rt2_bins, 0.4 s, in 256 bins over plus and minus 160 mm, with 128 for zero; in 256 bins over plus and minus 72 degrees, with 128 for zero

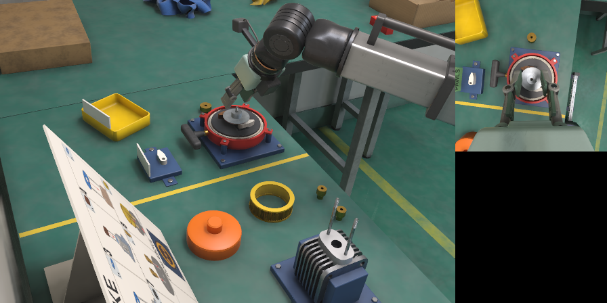R 711 476 103, 52 8 -85, 15 -99 0, 35. Base. Camera -44 912 643, 69 -39 -62, -45 -89 6

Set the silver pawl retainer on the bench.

0 128 128 111 128 128 128 161 128 128 128
